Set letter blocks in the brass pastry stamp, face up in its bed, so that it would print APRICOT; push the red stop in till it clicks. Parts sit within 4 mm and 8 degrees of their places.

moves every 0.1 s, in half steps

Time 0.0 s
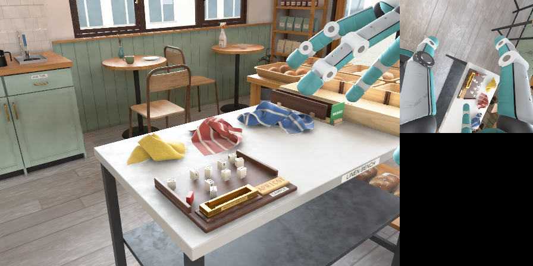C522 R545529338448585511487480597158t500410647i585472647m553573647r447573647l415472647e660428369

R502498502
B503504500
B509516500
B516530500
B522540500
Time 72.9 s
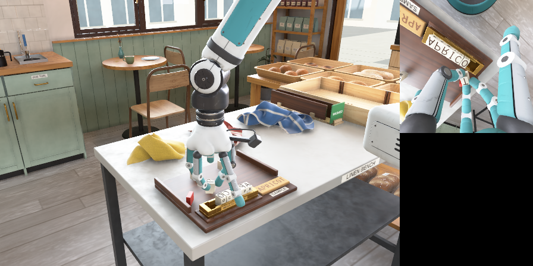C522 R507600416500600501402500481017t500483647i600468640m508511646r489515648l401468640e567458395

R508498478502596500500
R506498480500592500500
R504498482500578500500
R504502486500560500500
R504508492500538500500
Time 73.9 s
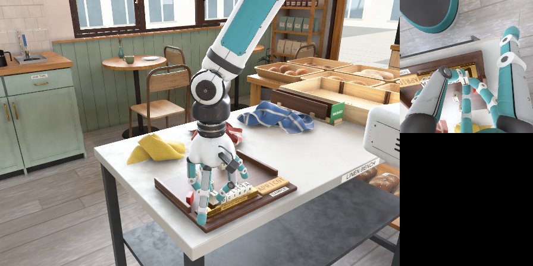C522 R508604412501600501415500553017t500483647i600468640m508511646r489515648l401468640e565459393

hold
R502496498
hold
hold
Rm500501501
hold
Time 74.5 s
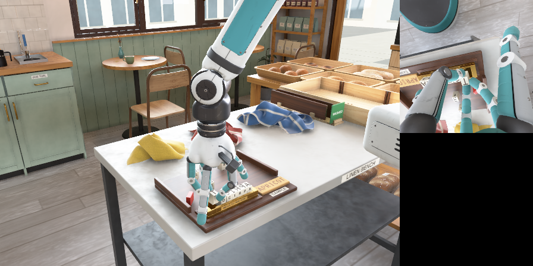C522 R508604412501600501415500553017t500483647i600468640m508512646r490515647l402468640e565459393

hold
R504502500502502496500m499497498r503494497
R506506502506504492500
R504508502504504492500
R502506500502502496500m499500500
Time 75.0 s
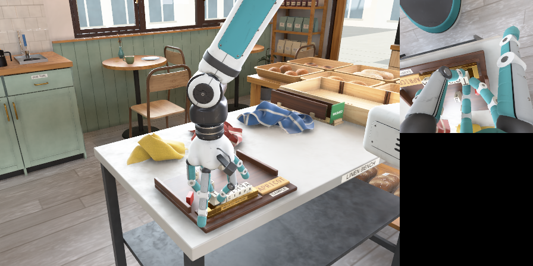C522 R508606412505600504416503555017t500483647i600468640m508511645r490515647l402468640e564461392

R502502502
R500500502
R500502502
hold
R502504500
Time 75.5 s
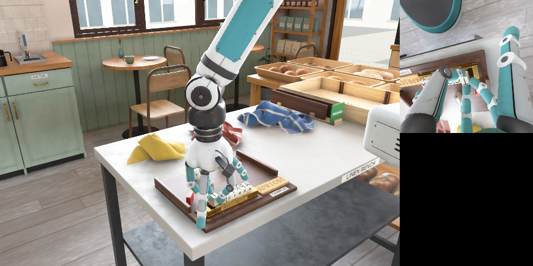C522 R508607413506600504417503555017t500483647i600468640m508511646r490515647l402468640e563462393

R504506500
R504506500
R504506498
R504504498
R506502500
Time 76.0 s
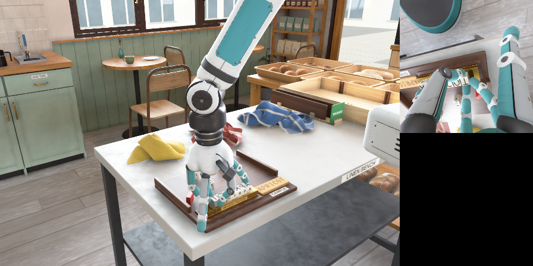C522 R508609413506600504417503555017t500483647i600468640m508511646r490515647l402468640e562463393

hold
hold
hold
R502496498t500503498i503499498m499500500r501496498
Rt500501500i501500500m499500500r500499500
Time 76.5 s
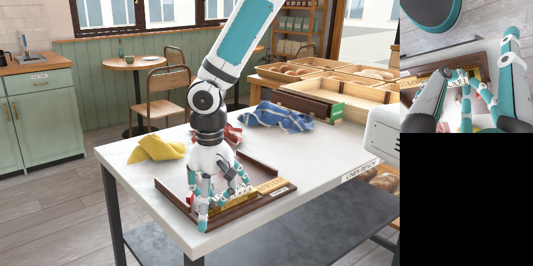C522 R508609413506600504417503555017t500483647i600468640m508511646r490515647l402468640e562463393

Rt500499500m500501500r500501500
Rm501501500
Rt500499500i499500501r500501500
Rt500499500m501501500r499501500
Rt500496500m503503500r497503500
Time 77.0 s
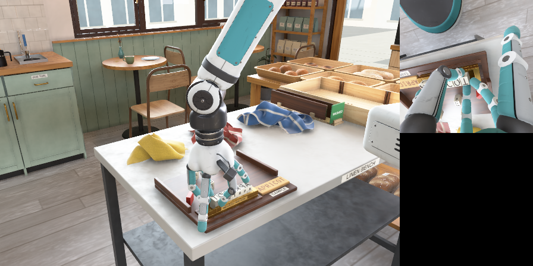C522 R508609413506600504417503555020t500481647i601468640m509512646r489517648l402468640e562463393

R502496500i499500500
R502488500i506498495m503504500r499501499l494498496
R502478500t500500499i509497493r500499499l490497493
R500472502500498500500i509497493l489496491
R496472506500494502500t500502500i513496489m500501501l490497492
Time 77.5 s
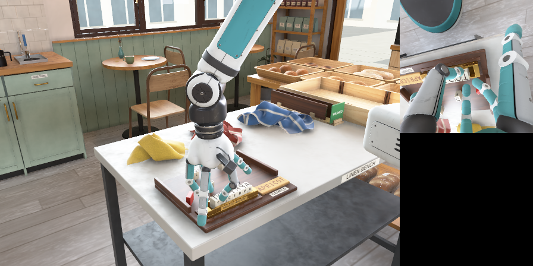C522 R508604413506600504416503554027t500478647i603467638m512517646r487518647l392465634e564461393

R480480516498486504500t500505500m498498501r503496500
R466490529496478504500i509497492m498497501
R455498541496470504500t500502499m499499499r501499499
R449498545494466504500t500505498i502499498m497496498r503496498l502500502
R459498537496472504500t500501500i503499497m500499500r500499500l500499500
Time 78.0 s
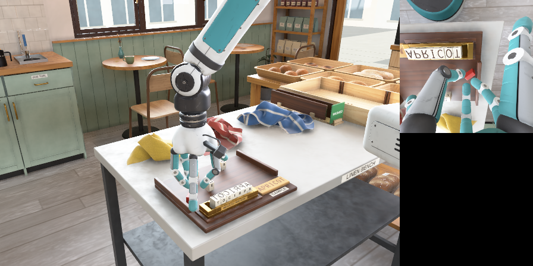C522 R498603421502600501406501535019t500483646i610464632m510514646r489515646l387464629e562464397

R472498524498482504500t500503499i501499498m498497499r502497499l501500501
R488498510498490504500t500502499i499500501l503501503
Rt500499501i504499496m500500501r500500501l499500499
R502498500i504499496
Rm501501501
Ri504499496
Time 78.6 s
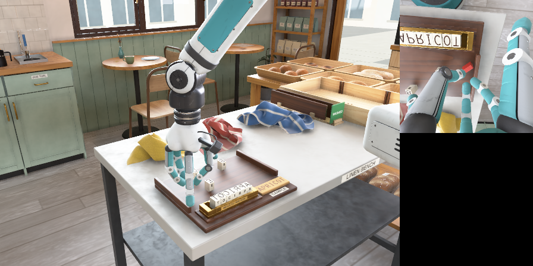C522 R494603425500600500404500527017t500484647i610465632m510513647r490514647l389464631e561467399

Ri504499496
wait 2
R502504498
R502512498500498500500
R502524498
R502530500502498500500
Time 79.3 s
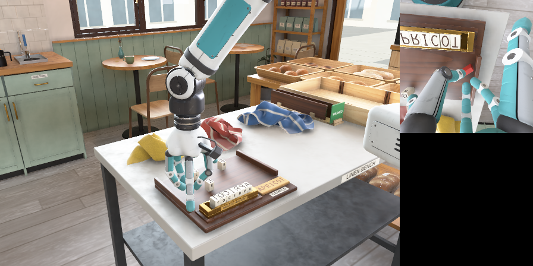C522 R494606425500600500403500526017t500484647i610465632m510513647r490514647l389464631e560469400

R504530500
R504526498500500500500t500502500i503499497m499499500r502498500
R502516498t500506500m497496500r504495500
R502508498
Rt500506500m497496500r504495500
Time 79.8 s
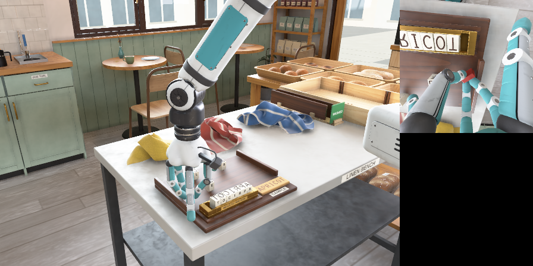C522 R494612425500600500403500525011t500487648i609465632m508511647r492511648l389464631e558473400

Rt500503498m499498499r502497498l499500499
Rt500506496i501499499m497496497r503495496l501500501
Rt500507495i498501502m497495496r503494495l504501503
Ri496501504l505502505
Rt500506497i495502504l506502505
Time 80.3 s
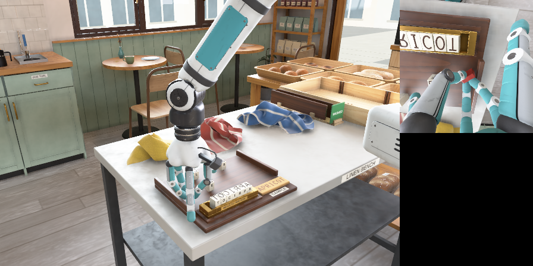C522 R494612425500600500403500525009t500488647i606466635m508511647r493511647l393465635e558473400

Ri495501504l506502505
Ri495501503r502495497l506502504
Ri496501503m498496498l503501502
R502498500
R502494500i497501502l503501502
R502480500i498501501
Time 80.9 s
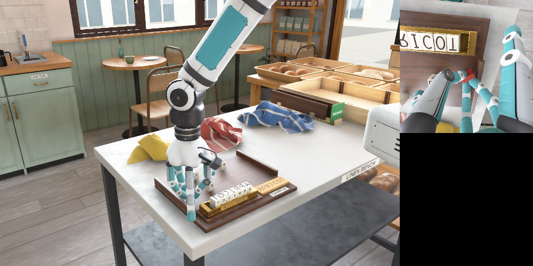C522 R494612425500600500403500525010t500487647i600467639m508511647r493511647l399467639e558473400

R504464498
R504454498i498501501l502501501
R506454498i497501502
R512464496
R518476494i497501501l502501501
